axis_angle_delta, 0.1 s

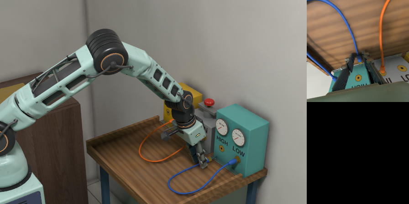R 662 -95 27, 34 -1 -94, 2 100 0, 30. Base. Camera -257 -1127 999, 51 72 -48, 82 -58 0

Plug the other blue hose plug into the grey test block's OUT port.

position: 1.6 0.0 -0.1; rotation: -0.16 -0.78 0.61 0.8
base: 0.0 0.0 0.0
